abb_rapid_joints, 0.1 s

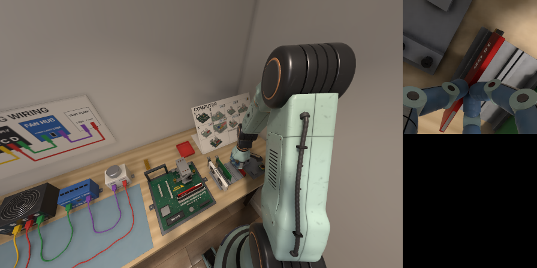R joints 30 22 128 4 24 -124, 311 -201 51, -2 -3 -100, 0 100 -3, 1, tips 0 -11 146, 6 5 144, -4 5 145. Torso joints 292. Base. Camera 44 171 697, 63 -33 -70, -47 -88 0
MoveAbsJ [30.2,22.2,127.7,3.6,24.2,-123.5], vmax, fine, tool0;
g_MoveTo 0.5;
Set_thumb [0.0,-10.6,145.7];
Set_index [5.8,5.1,144.0];
Set_middle [-4.1,5.0,144.8];
Set_torso [291.8];
Set_base [0.0,0.0,0.0];

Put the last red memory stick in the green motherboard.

MoveAbsJ [30.0,18.9,127.8,3.1,27.4,-121.8], vmax, fine, tool0;
g_MoveTo 34.3;
Set_thumb [0.0,18.1,125.9];
Set_index [-23.7,-14.2,114.7];
Set_middle [26.6,-15.2,113.0];
Set_base [0.1,0.1,0.0];
